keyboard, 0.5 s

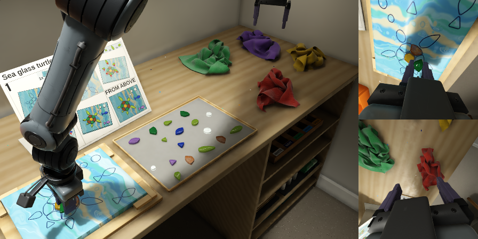R 336 454 1191, 0 100 0, 95 0 -30, 94. L -279 639 505, -16 98 14, 71 21 -67, 23. Base. Camera 708, 0 61 80, 100 1 0

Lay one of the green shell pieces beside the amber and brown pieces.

L> d1 f20 e1 z15
